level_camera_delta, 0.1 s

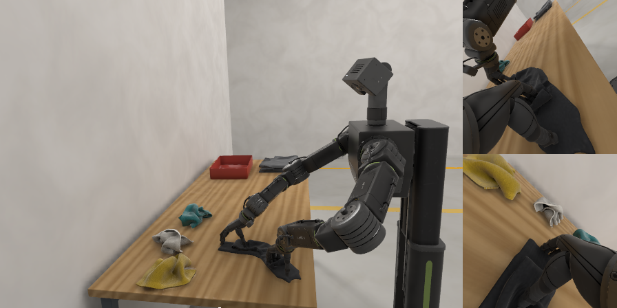R -28 660 1251, -3 100 1, -94 -3 33, 81, tips 13 -11 103, 18 89 104, 3 90 105, -11 90 102, -23 86 87. L 141 659 1068, -1 100 3, 30 3 -95, 68, tips 12 0 104, 18 -82 105, 4 -81 105, -11 -79 102, -23 -80 89. Base. Camera 676, -1 22 98, 100 6 0

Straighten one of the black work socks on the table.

R499499500t500500500i500500500m500500500r500500500l500502499 L500500499500500500499t500500500i500502500m500501500r500500500l500500500 B500500500
